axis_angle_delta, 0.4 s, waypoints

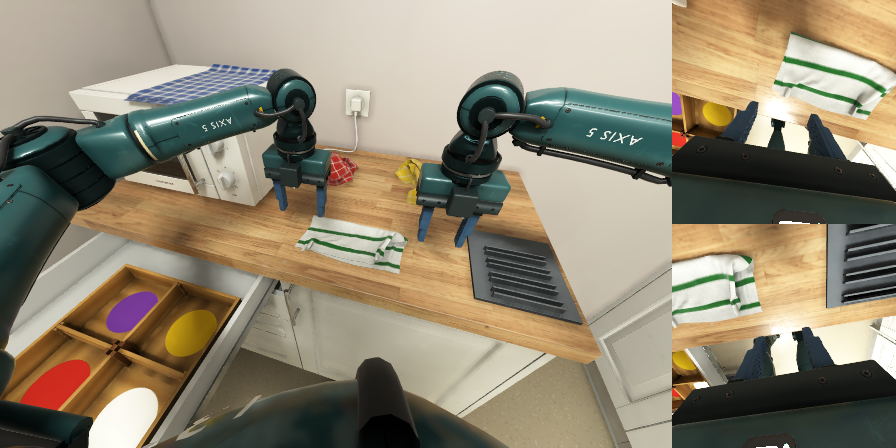R 435 -122 289, -1 -1 -100, -10 -100 1, 50. L 498 136 274, 1 2 -100, -9 -100 -2, 70. Base. Head 8 42. Camera 112 12 588, 73 10 -67, 14 -99 0

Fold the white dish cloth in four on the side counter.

right position: 1.2 2.4 -1.7; rotation: -0.64 0.75 -0.13 0.1; gripper: 4.1
left position: 0.0 0.0 0.0
base: 0.0 0.0 0.0
head: 0.1 -0.1
